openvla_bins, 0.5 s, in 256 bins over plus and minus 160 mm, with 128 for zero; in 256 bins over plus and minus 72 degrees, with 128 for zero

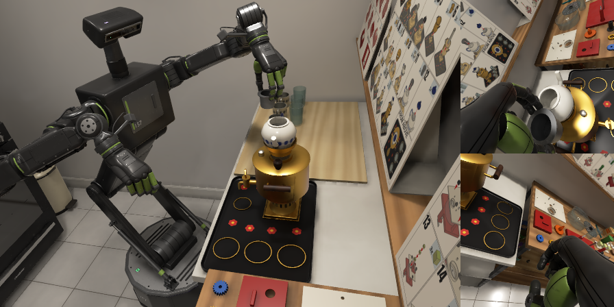R -231 107 909, 12 82 56, 83 23 -51, 8, tips 17 31 106, 18 64 108, 7 43 74, -10 41 66, -22 39 60. L 112 -182 989, 10 81 58, -47 -47 75, 54, tips 15 -9 125, 24 -77 125, 6 -78 125, -10 -41 58, -22 -41 52. Base. Camera 827, -12 -82 -56

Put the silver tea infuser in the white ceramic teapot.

127 129 128 128 128 128 20 128 128 128 128 128 128 128 128 128 128 128 128 128 128 128 143 163 85 127 126 125 105 128 128 128 128 128 128 128 128 128 128 128 128 128 128 128 128 128 128
